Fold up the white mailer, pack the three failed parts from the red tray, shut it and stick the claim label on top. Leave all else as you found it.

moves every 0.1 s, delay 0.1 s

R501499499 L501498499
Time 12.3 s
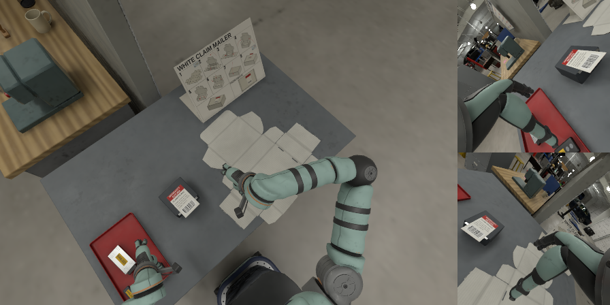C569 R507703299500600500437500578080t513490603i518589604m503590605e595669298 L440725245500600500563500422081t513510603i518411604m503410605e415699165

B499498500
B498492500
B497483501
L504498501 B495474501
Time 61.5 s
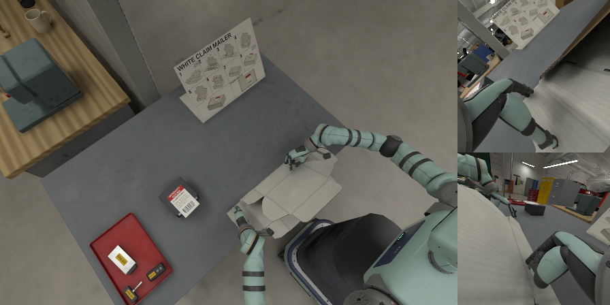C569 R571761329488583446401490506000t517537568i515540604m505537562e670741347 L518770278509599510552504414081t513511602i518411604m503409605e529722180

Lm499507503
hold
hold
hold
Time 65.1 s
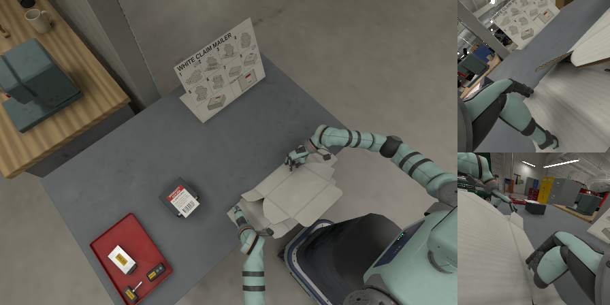C569 R572763329489584446401491506000t517537568i514541605m505537562e670741346 L518770278508599511552505414081t513512602i518411604m503410605e529722180

hold
Ri499505501
hold
Lt501494501
hold
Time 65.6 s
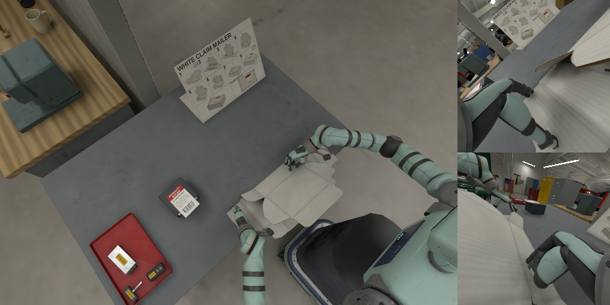C569 R572763329489584446401491506000t517537568i514542605m505537562e671741346 L518770278508599511552505414081t513512602i518411604m503410605e529722180

Ri499503501
Lm499513503
hold
Ri499502501
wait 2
Ri499502500 Lt501494502
Ri499501500
Lt501493502
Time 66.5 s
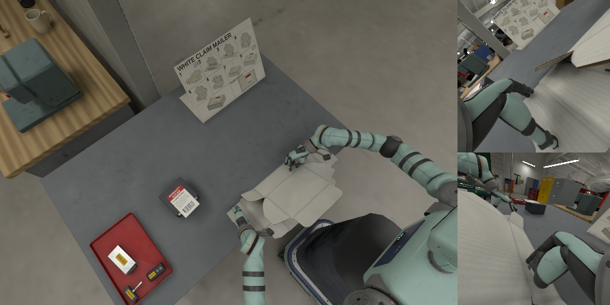C569 R572763329489584446401491506000t517537568i514542605m505537562e670741346 L518770278508599511552505415081t513512602i518411604m503410605e529722180

Ri499505501 L501517498498500497500
Ri499504501
Ri499500500
Ri500499500
L500517499t501494501
Ri500499500
Lm499512502
Ri500501500
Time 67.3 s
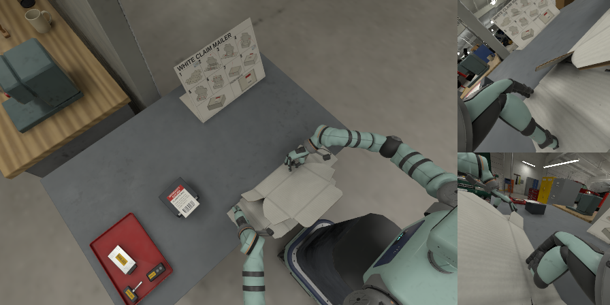C569 R572763329489584446401491506000t517537568i514541605m505537562e670741346 L518770278508599511552505414081t513512602i518411604m503410605e529722180

Ri500499499
hold
Ri500498499
R499504499
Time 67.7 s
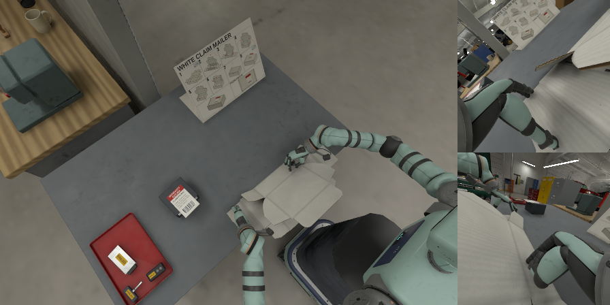C569 R571763329489584446401491506000t517537568i514542605m505537562e670741346 L518770278509599511551505414081t513512602i518411604m503411605e529722180

hold
Ri500497499
hold
Ri500496499
hold
Ri501495498
Ri501494497 Lm500512503
hold
Ri501493497 Lm499511503
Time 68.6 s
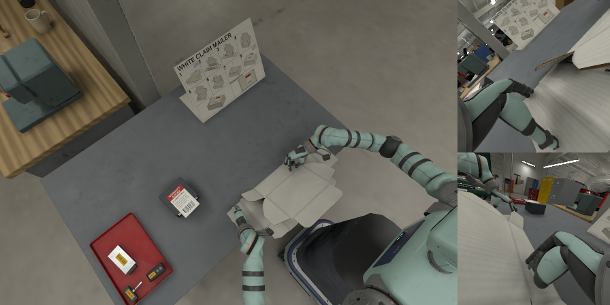C569 R571763329489584446401491506000t517537568i514540604m505537562e670741346 L517770278509599511551505414081t513512602i518411604m503411605e529722180

Ri501494498
Ri501492497
Ri502491496
Lt500494501
R500500501499499499500i501491496
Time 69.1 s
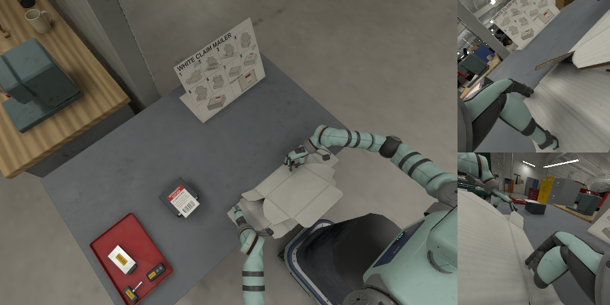C569 R571763329489584446401491506000t517537568i516537603m505537562e670741346 L518770278509599511551505414081t512512602i518411604m504410605e529722180

R499493504498498500500i500494497
R498489509497496502500
R498490514494492504500i499497498
R496492517492490505500i500497499
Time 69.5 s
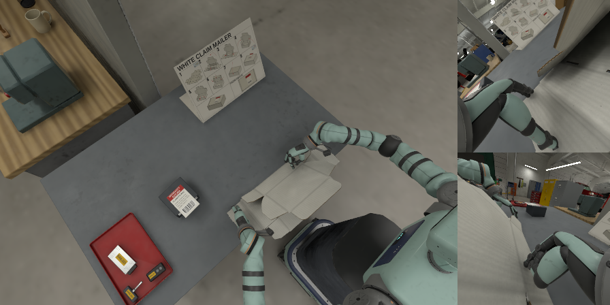C569 R571760332490581442401489501000t517537568i517531600m505537562e669740347 L518770278509599511551505414081t512512602i518411604m504410605e529722180

R495493520491489506500i499500500 Lm498511503
R494494520491490505500i500501501
R494497518493492503500i498501500 Lt502493502
R494499515495495501500i496505502
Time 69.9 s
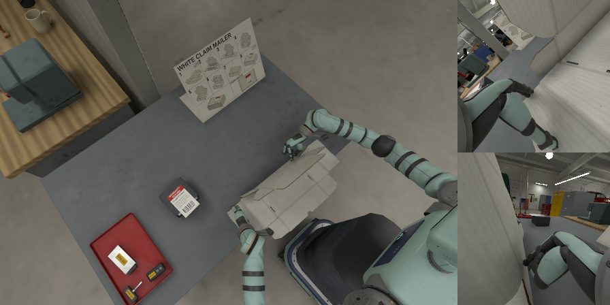C569 R570757340494572431403480488000t517535568i518534602m505537562e661738346 L518770278509599511551505414081t512512602i518411604m504410605e529722180

R494499513496496500500i498502501
R495500510498497500500i499504501 Lm497511503
R496501507499499500500t500501500i500502501
R497501506i499503501 Lm497510503
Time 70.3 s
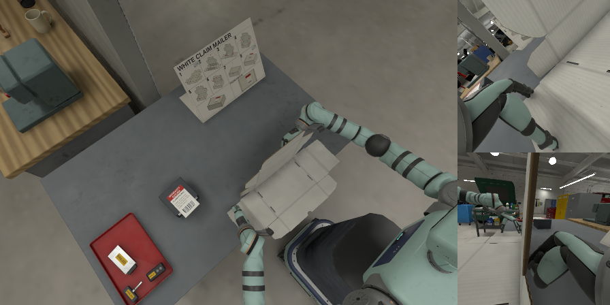C569 R568756345497568427404478483000t517536568i515537603m505537562e652733344 L518770279508599511551505414081t512513602i518411604m504411605e529722180

R498501505500501500500
R497501505i500501500 Lt503493501
R497501505500501499500
R497501504500501499500
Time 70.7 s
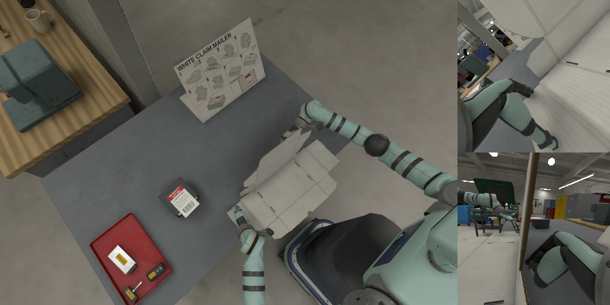C569 R568757347496568426404477484000t517537568i515538604m505537562e650731344 L518770279508599511551505414081t512512602i518411604m504410605e529722180

R498502505500501500500i500501500 Lt503494501
R498501508500501500500 L500507499
R498499514i500501500 L502488499t504494502
R506494520501501502500i500501500 L505475502498502498500
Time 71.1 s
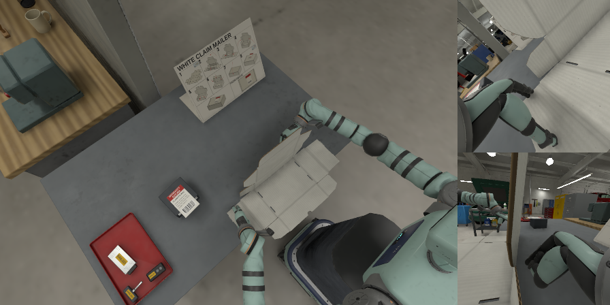C569 R567757351496567426404478486000t517537568i515538604m505537562e648729343 L518770278509599510551504414081t514508603i518411604m502412607e529722180

R522486524503501509500 L513476505499509500500t499502501m500499499
R535482526504501515500i500501500 L520485507499514501500t498504500m502492498
R539482521504501516500 L524493510498516502500m502491498
R537484512505501516500i500501500e539523505 L523498511498517502500
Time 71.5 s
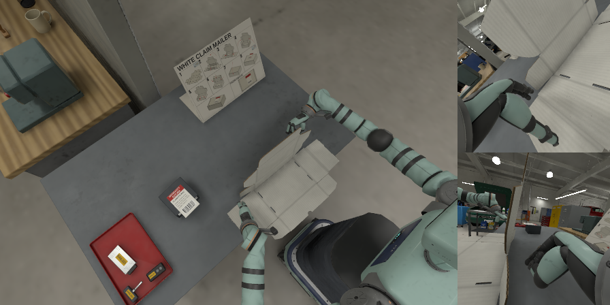C569 R576752362484569429408464486000t517537568i515537603m505537562e654728347 L523762281510599507538503407081t514510604i518411604m502414607e527717182

R535486500505502516500e542530499 L521499511498517501500m501498499
R533489487505502516500 L521499511499517501500t499500500
R532491473506503515500 L521498512499517501500
R529494462506504514500i500501500 L521499514499517501500
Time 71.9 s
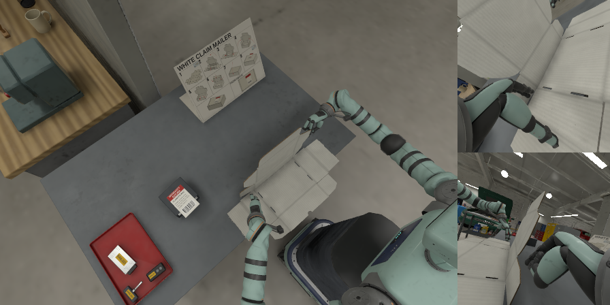C569 R590746361465569437418444484000t517536568i515537603m505537562e675741348 L533761286508600502512501401081t513510603i518411604m504411605e526719188

R524497456505504512500 L521499517500517502500
R518501453504504510500 L520500520500516502500
R514504451504504509500 L518501522501516502500
R512507450504505508500 L517501524501517502500
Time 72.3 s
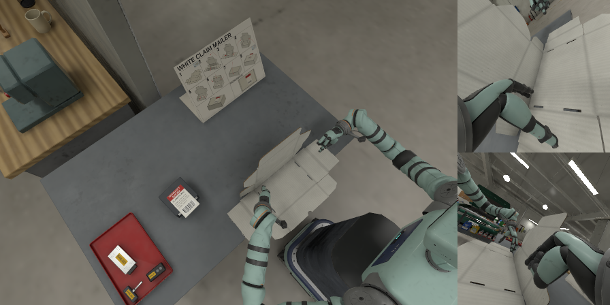C569 R600745342449568447428433484000t517536568i515537603m505537562e694756336 L541761295505600499486500401081t513510603i518411604m504411605e525723198

R510509450504505507500e522524462 L517500524501517502500
R508511450505506507500 L517499524501516502500
R506513451505507506500 L518500524501516502500
R505515452504508506500 L516505522502515501500
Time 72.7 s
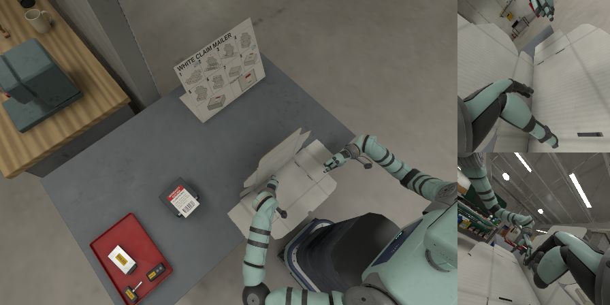C569 R603750320437566459433427486000t517536568i515537603m505537562e704768319 L549762306502600499461500408081t513510603i518411604m504411605e526726212

R503518453504509506500 L512515517502512501500
R501522454505510505500e506515427 L508517510501507501500
R499525457506511505500e509506426 L504509503500503501500
R498528461506513506500e517496440
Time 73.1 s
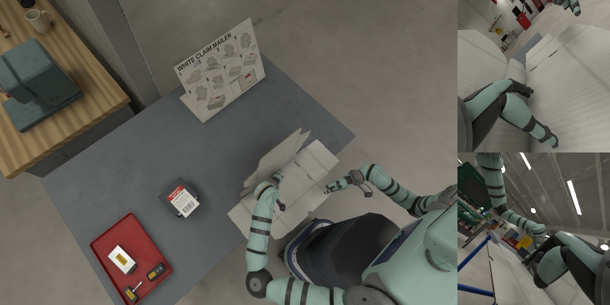C569 R604759301426562474438422490000t517536568i515537603m505537562e709776290 L553768313501600500447501415081t513510603i518411604m504411605e529731222

R497531466505514506500e522490459
R498528477504511504500e518491479 L501499500
R500514490503505501500e508496494
R501503498501501500500
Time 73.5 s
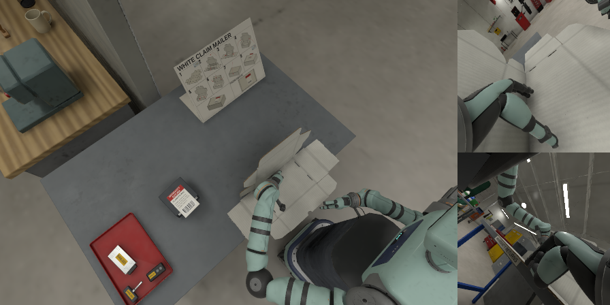C569 R602771289419558493442418495000t517536568i515537603m505537562e718773269 L553768313500600501446501416081t513510603i518411604m504411605e529731222

R500500500
hold
hold
hold
hold
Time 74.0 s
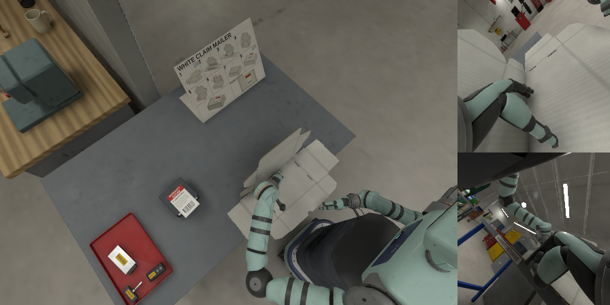C569 R602772289419558493442418495000t517536568i515537603m505537562e718773269 L553768313500600501447501416081t513510603i518411604m504411605e529731222

R503498499
R504497499
hold
hold
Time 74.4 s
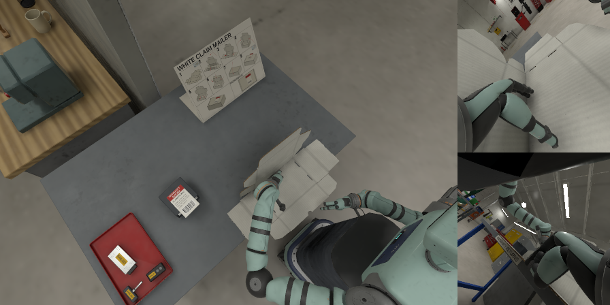C569 R603771289419558493442418495000t517536568i515537603m505537562e719772269 L553768313501600501447501415081t513510603i518411604m504411605e529731222

hold
L502507497
R501500499 L504514496500501500500
R500507498500501501500 L504511497
R498513499499502501500 L502511497499501500500
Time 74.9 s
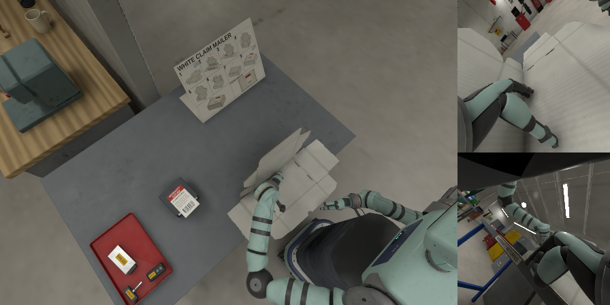C569 R603771289419558493442418494000t517536568i515537603m505537562e719772269 L554770312501600502446502416081t513510603i518411604m503411605e530733221

R495511504 L501511499m502500501
R493506508 Lt502500500
R494499508 L501511499m503500502
R496492506 Lm504499502
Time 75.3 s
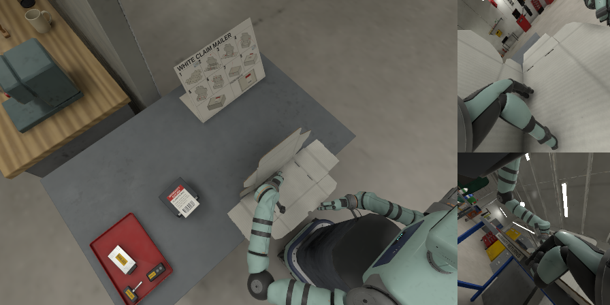C569 R601776290418557494443418496000t517536568i515537603m505537562e718773271 L554770312501600503446503416081t512511603i518411604m501411604e530733221

R498488504
R499486503 Lt502498501m504499502
R498482504e495502502
R496480507i499503501e494503508 Lm505499503
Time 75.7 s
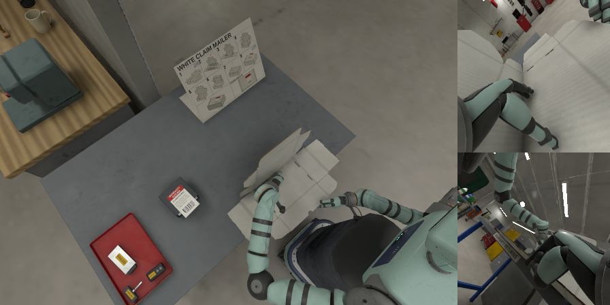C569 R600772291418557494443418496000t517536568i516536603m505537562e716774272 L554770312501600503446503416081t512511603i518411604m502411604e530734221

R494479510i499504502e491504513
R491479512i498506502e488505516
R488480515500500500500e482506516 Lt502499500m506500501
R486483518500499499500i498509503e480506522 Lt503500500m506500501
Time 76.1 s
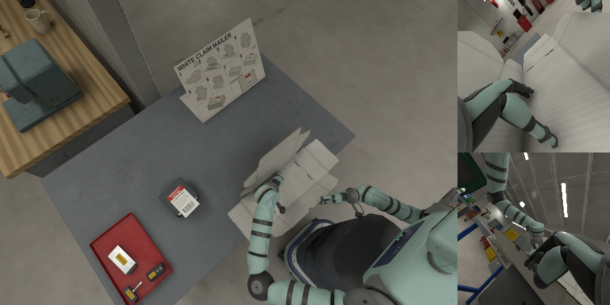C569 R597764294418557494443418496000t517536568i516533602m505537562e712775277 L554770312501600504446504416081t512510603i518411604m502410606e530734221

R485486519501496496500i497512504e479504536
R483489520501494493500i497511504 Lm506501501
R483491521501495490500i498509503
R483494520502497489500i498508502
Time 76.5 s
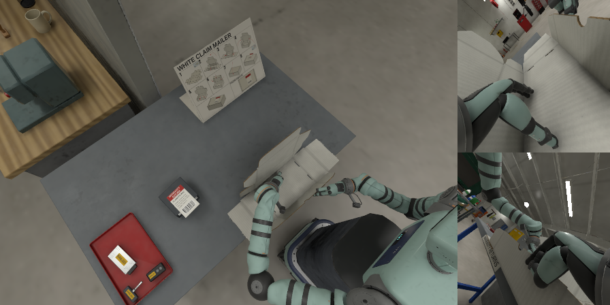C569 R592758301422562490439421492000t517537568i515539604m505537562e703777290 L554770312501600504446504416081t513511603i518411604m503410605e530734221

R483497519503499489500i498506502 Lt502498501
R484500519503500488500
R486503518503501486500
R488506515503502485500 Lt502498500
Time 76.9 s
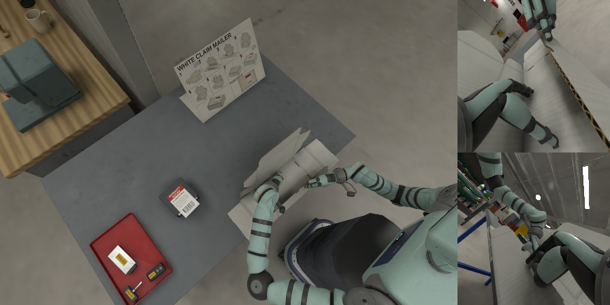C569 R585757309434575490426434487000t517537568i514542605m505537562e691775304 L554770312501600504446504416081t513511603i518411604m504410605e530734221

R491507511503502489500i499503501
R493507507502501493500
R495508505502501495500i499501500
R496509505501501496500i499503501 Lm505502501
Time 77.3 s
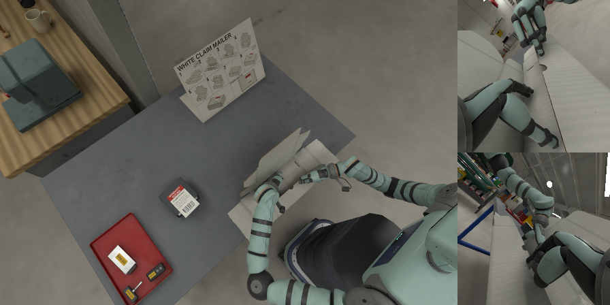C569 R581760314448585494416447486000t517537568i514543605m505537562e684773311 L554770312501600503446503416081t513511603i518411604m504409605e530733221

R496509505 Lt503497501
Ri499500500 Lt503496501
Ri499502500 Lt504495501m505504502
Ri499501500
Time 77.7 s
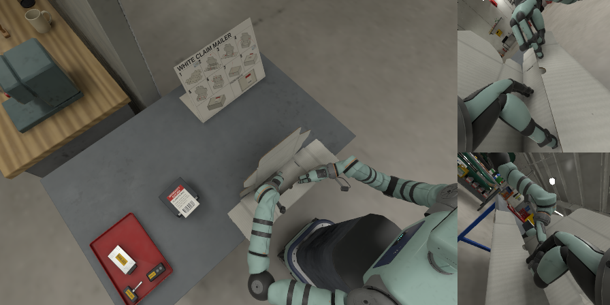C569 R580761314450586495415450486000t517537568i514542605m505537562e683772312 L554770312501600503446503416081t512511603i518411604m504408605e530733221

Lt504494501m505505502
Ri499501500 Lt504495501
Lt504496501m504506502
R499507503 Lt504496500m504507502
Re499502496
Lm504508502
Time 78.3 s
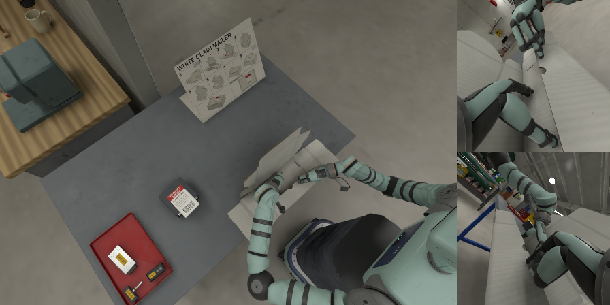C569 R580761314450586495415450486000t517537568i514541605m505537562e683772312 L554770312501600503446503416081t512510602i518411604m504408605e530733221

Lt504496501
hold
Lm503509503
Lt505495501
Lm503509503
Lm503510503
hold
hold
Lm503511502
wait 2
Lm503512502
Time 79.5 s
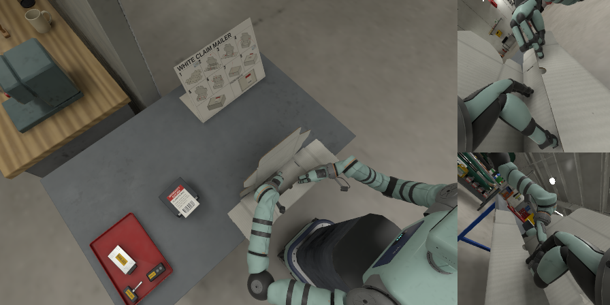C569 R580761314450586495415450486000t517537568i514541605m505537562e682773311 L554770312501600503446503416081t513511602i518411604m504409605e530733221

Ri500501500
hold
Lm502513503
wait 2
Lt504496501
Lm503513502
hold
Lm503514502
Ri499500500
hold
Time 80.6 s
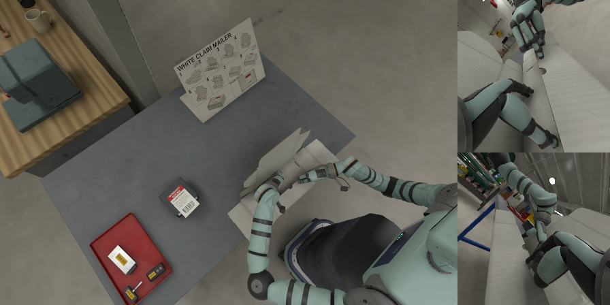C569 R580761314450586495415450486000t517537568i515541605m505537562e682773311 L554770312501600503446503416081t513511602i518411604m503410605e530734221

hold
Ri499500500
Ri499500499 Lt503495501
hold
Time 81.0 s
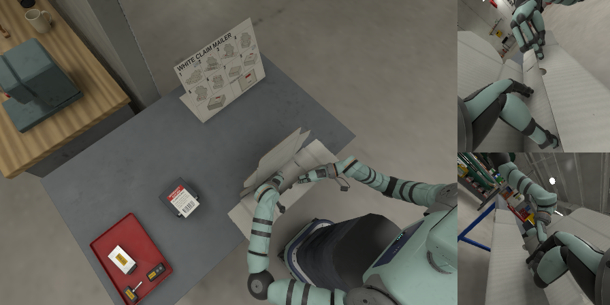C569 R580761314450586495415450486000t517537568i514542605m505537562e682773311 L554770312501600503446503416081t513511602i518411604m503410605e530734221

Lm503514503
hold
hold
Lm503515503
Ri499501500
hold
Ri499502500
Ri499502500
Lm502515502
Ri499503500
Ri499503500 Lm502516502
Ri499503500 Lm503516502
hold
Ri499503500 Lt502495501
Ri499503500
Ri499504500
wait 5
Ri499504500
Ri499504501
hold
Ri498505501
Ri499504500
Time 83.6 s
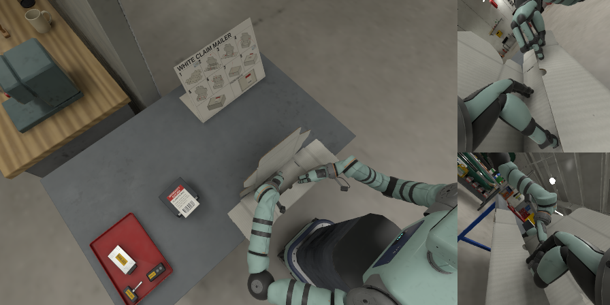C569 R580761314450586495415450486000t517537568i514542605m505537562e682773311 L554770312501600503446503416081t513511602i518411604m503410605e530734221

hold
Ri499504500
R500502502500500500500i498505501
R502497501500499502500
R505493498499499506500 Lm503516501
R508491494497498510500i499504500
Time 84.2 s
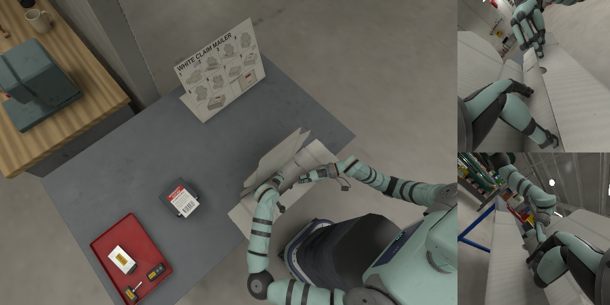C569 R581760314448585495416448486000t517537568i514542605m505537562e683773312 L554770312501600503446503416081t514511602i518411604m504410605e530734221

R511491490496498512500i499504500 Lt501495501
R512494487497499513500
R512496486497500512500i499503500e519507475 Lt500495501m502516503
R511497487498501509500e517505476
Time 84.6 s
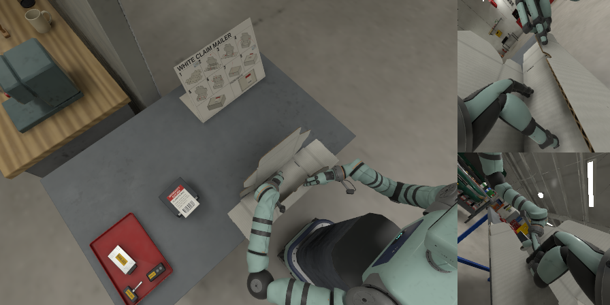C569 R585757310434574490427433487000t517537568i514543605m505537562e691775306 L554770312501600503446503416081t514511602i518411604m504411604e530733221

R510499489498501507500e515503481
R508501491498500506500
R506501493499500505500i499504500 Lt500495500
R504501495499500504500i499504500
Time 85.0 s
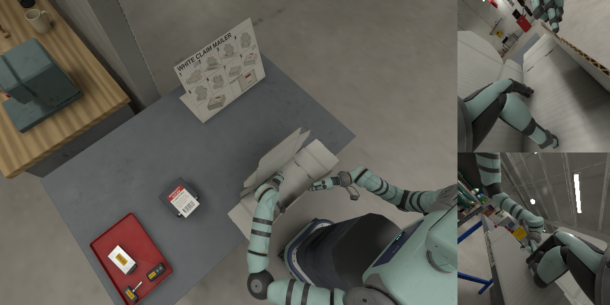C569 R589756305426567489434425490000t517537568i514542605m505537562e698777297 L554770312501600503446503416081t513511602i518411604m504410605e530733221

R504501495499500503500i500499500
R503501496i500498500
R503501496500501502500 Lt499495501
R504501496500501503500
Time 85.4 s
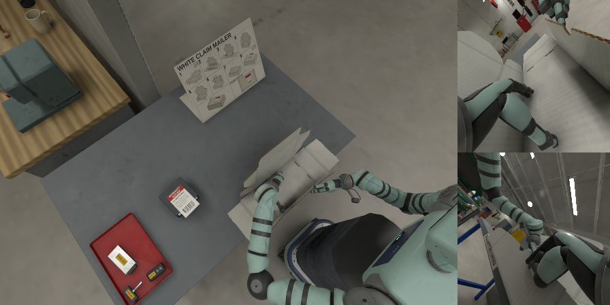C569 R591757303424564489437423491000t517537568i514540605m505537562e701777294 L554770312501600503446503416081t513511601i518411604m504410605e530733221

R506498495499501502500 Lt499494501
R509492494
R509488496497497500500 Lt499494501
R505487501492492501500e503496522
